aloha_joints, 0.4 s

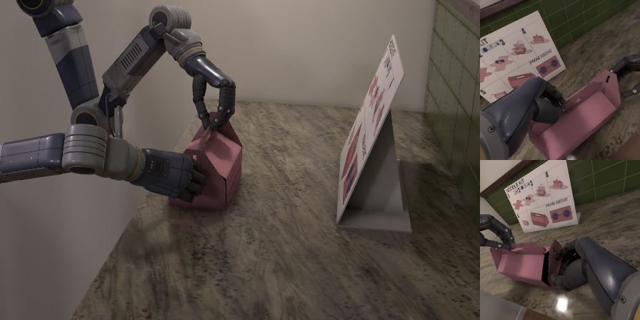R joints 4 22 3 86 57 -78 6, 527 -47 989, -18 83 -53, 98 21 -1, 29, tips 15 25 124, 21 69 125, 4 69 125, -13 70 122, -27 71 109. L joints 0 28 -3 110 15 -94 14, 519 114 1045, 8 -31 -95, -100 3 -9, 0, tips 16 -42 123, 21 -57 125, 5 -52 125, -12 -49 121, -27 -52 110. Torso joints 643. Base. Camera 1079 -1264 1470, -32 89 -32, 94 35 4
[-0.007, 0.491, -0.045, 1.923, 0.253, -1.641, 0.243, 0.00, 0.016, -0.042, 0.123, 0.021, -0.057, 0.125, 0.005, -0.052, 0.125, -0.012, -0.049, 0.121, -0.027, -0.052, 0.110, 0.064, 0.385, 0.057, 1.495, 1.001, -1.368, 0.103, 0.30, 0.015, 0.025, 0.124, 0.021, 0.069, 0.125, 0.004, 0.069, 0.125, -0.013, 0.070, 0.122, -0.027, 0.071, 0.109, 0.643, 0.000, 0.000, 0.000]

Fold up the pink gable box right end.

[-0.007, 0.492, -0.045, 1.923, 0.252, -1.642, 0.244, 0.00, 0.017, -0.067, 0.110, 0.020, -0.042, 0.119, 0.005, -0.044, 0.121, -0.012, -0.048, 0.120, -0.027, -0.052, 0.110, 0.049, 0.388, 0.050, 1.497, 0.996, -1.358, 0.117, 0.30, 0.015, 0.026, 0.124, 0.021, 0.069, 0.125, 0.004, 0.069, 0.125, -0.013, 0.071, 0.121, -0.027, 0.071, 0.109, 0.643, 0.000, 0.000, 0.000]
